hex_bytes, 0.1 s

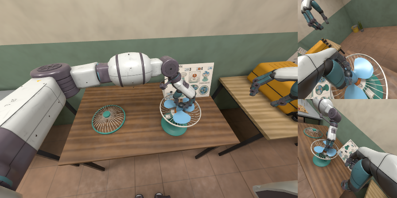R 487 339 292, -1 100 0, -55 0 83, 54, tips 21 21 153, 34 95 155, 9 95 154. L 192 504 379, 1 100 2, -96 0 28, 22, tips 22 -36 153, 34 -79 155, 9 -79 154. Camera 760, 0 77 64, 100 0 0

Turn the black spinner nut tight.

8007FF8008008008008B78008008008008008008008008008008008008047E9A37EF7800800800800800800800800800
